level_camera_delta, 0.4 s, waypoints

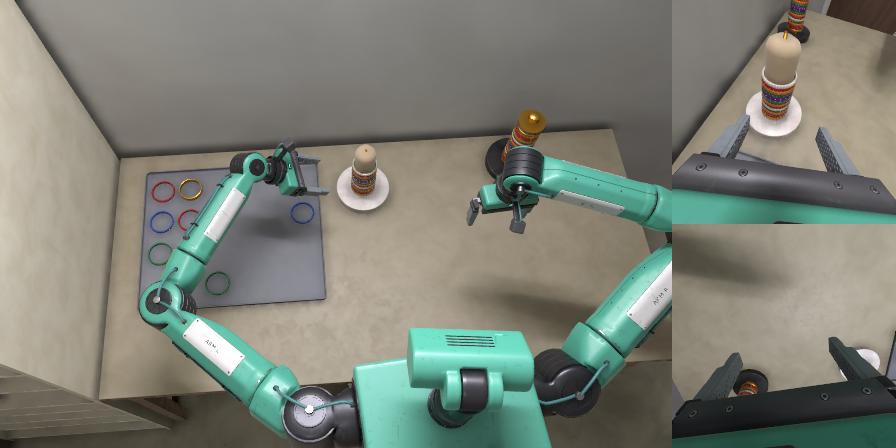R 359 1210 566, 0 100 0, -99 0 -15, 110. L -45 1343 744, 79 58 21, 26 1 -97, 85. Base. Camera 2281, 0 91 41, 100 0 0

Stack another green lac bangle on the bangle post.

R500500500500500500500 L377508407499491500500 B500500500
